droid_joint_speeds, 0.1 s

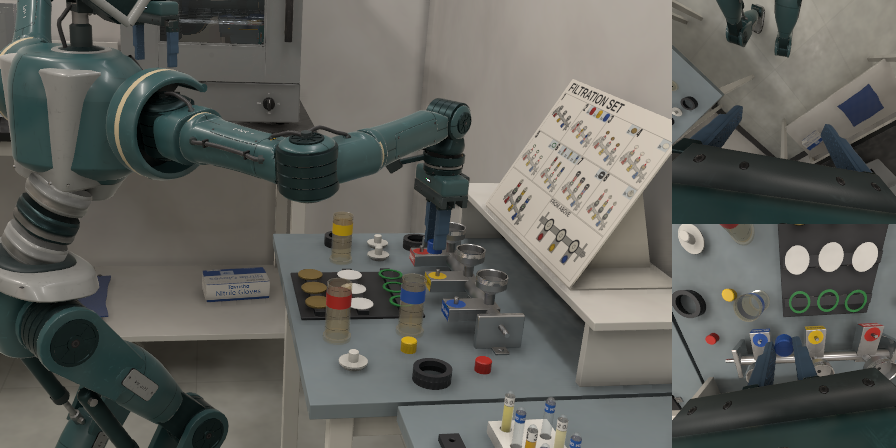R joints 101 92 -94 92 -90 97 -152, 359 -556 909, 0 1 -100, 47 88 0, 24. L joints 144 48 -103 115 -46 101 -113, 308 185 1120, 0 0 -100, 0 100 0, 110. Torso joints 306. Base. Camera -724 -1324 1391, 69 64 -33, 69 -72 5

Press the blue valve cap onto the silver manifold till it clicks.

[-0.19, -0.01, -0.05, -0.64, -0.02, -0.24, -0.62, 1.00, 0.00, 0.00, 0.00, 0.00, 0.00, 0.00, 0.00, 0.00, 0.000, 0.000, 0.000, 0.00]
